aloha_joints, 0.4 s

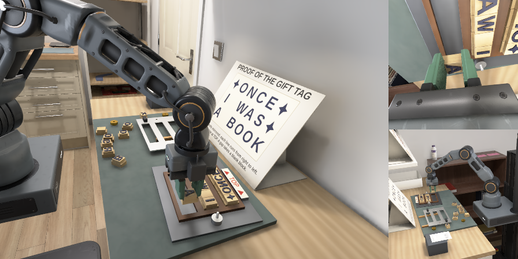R joints 35 32 89 0 59 -121, 472 -292 76, 0 0 -100, 100 -8 0, 27. Torso joints 458. Base. Camera 303 -653 421, 38 81 -45, 92 -39 8
[0.616, 0.566, 1.548, -0.001, 1.030, -2.110, 0.29, 0.458, 0.000, 0.000, 0.000]

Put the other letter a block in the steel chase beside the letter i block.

[0.620, 0.592, 1.559, -0.004, 0.986, -2.102, 0.19, 0.458, 0.000, 0.000, 0.000]
